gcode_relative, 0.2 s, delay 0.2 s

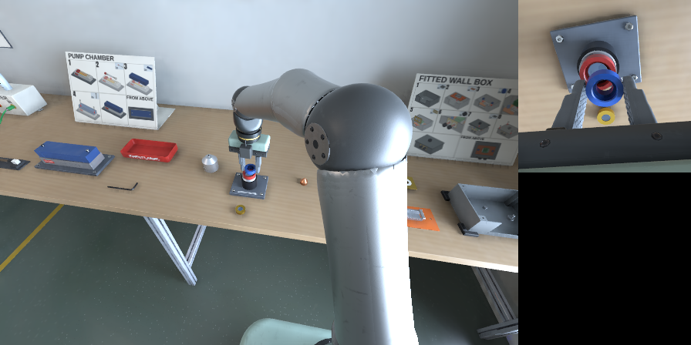R 504 275 101, 1 0 -100, -8 -100 0, 37. Base. Head 10 46. Camera 12 164 594, 69 12 -72, 17 -99 0

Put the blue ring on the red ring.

G91 G1 X0.2 Y0.3 Z-0.2 A0.5 B-0.3 C0.4 S27.4
